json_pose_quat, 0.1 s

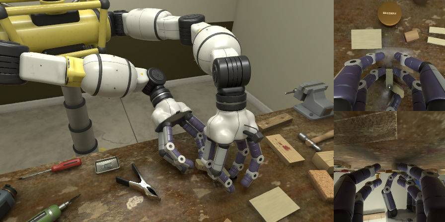R 909 168 956, 87 -5 -50, 5 100 0, 56, tips 29 -40 234, 29 41 235, -29 40 235, -29 -41 235. L 1039 208 964, 33 -8 -94, -23 -97 0, 30, tips 29 28 234, 29 -28 234, -29 -23 234, -29 23 234. Camera 1258 -235 1534, -64 50 -58, 59 81 4
{"right": {"position": [0.909, 0.168, 0.956], "rotation": [0.500, 0.023, 0.865, -0.013], "gripper": 0.056, "thumb": [0.029, -0.040, 0.234], "index": [0.029, 0.041, 0.235], "middle": [-0.029, 0.040, 0.235], "ring": [-0.029, -0.041, 0.235]}, "left": {"position": [1.039, 0.208, 0.964], "rotation": [0.021, 0.978, -0.116, 0.172], "gripper": 0.030, "thumb": [0.029, 0.028, 0.234], "index": [0.029, -0.028, 0.234], "middle": [-0.029, -0.023, 0.234], "ring": [-0.029, 0.023, 0.234]}}

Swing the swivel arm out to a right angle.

{"right": {"position": [0.917, 0.152, 0.956], "rotation": [0.498, 0.024, 0.866, -0.016], "index": [0.029, 0.040, 0.234], "middle": [-0.029, 0.041, 0.235]}, "left": {"rotation": [0.020, 0.978, -0.116, 0.172], "gripper": 0.031, "index": [0.029, -0.029, 0.235], "middle": [-0.029, -0.011, 0.230], "ring": [-0.029, 0.012, 0.230]}}
